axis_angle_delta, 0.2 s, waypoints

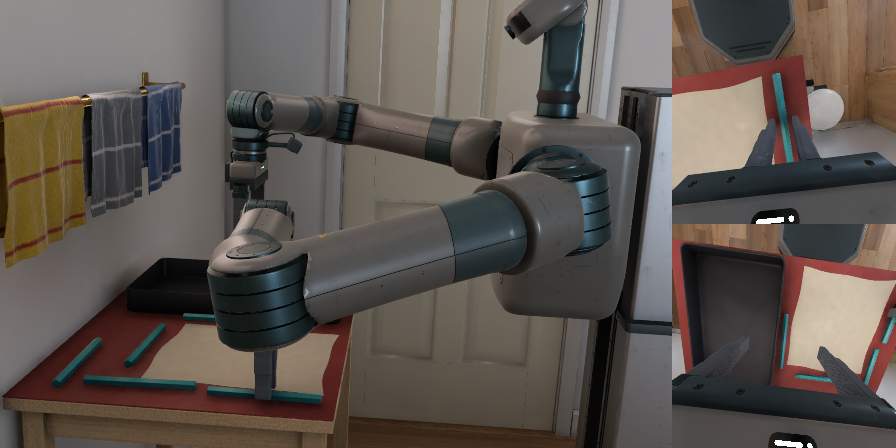R 580 -165 162, 0 0 -100, 0 100 0, 128. L 482 153 23, 0 0 -100, 0 100 0, 30. Base. Camera 272 1220 539, 10 -97 -23, -99 -11 3

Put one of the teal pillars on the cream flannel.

right position: 0.0 0.0 0.0
left position: -0.1 0.0 -0.3
base: 0.0 0.0 0.0
